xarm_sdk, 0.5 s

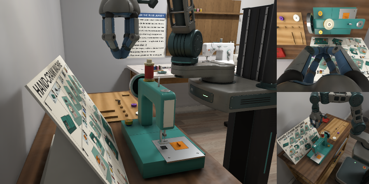R 542 211 279, 0 0 -100, 71 71 0, 2, tips 0 -10 159, 11 0 158, 0 11 159, -11 0 158. Base. Camera 657 812 324, -26 -93 -26, -96 27 0
arm.set_servo_cartesian([542.3, 210.5, 279.2, -179.8, 0.1, 135.0])
arm.set_gripper_position(9)
arm.move_thumb(0.0, -9.8, 159.1)
arm.move_index(11.4, 0.0, 158.2)
arm.move_middle(0.0, 10.9, 159.2)
arm.move_ring(-11.3, 0.0, 158.5)
base.move(0.0, 0.0, 0.0)

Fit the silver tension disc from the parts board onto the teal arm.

arm.set_servo_cartesian([485.5, 301.2, 278.2, -180.1, 0.1, 135.1])
arm.set_gripper_position(0)
arm.move_thumb(0.0, 2.7, 152.6)
arm.move_index(-3.1, 0.0, 150.6)
arm.move_middle(0.0, -5.8, 150.6)
arm.move_ring(3.3, 0.0, 150.7)
base.move(0.1, 0.0, 0.0)
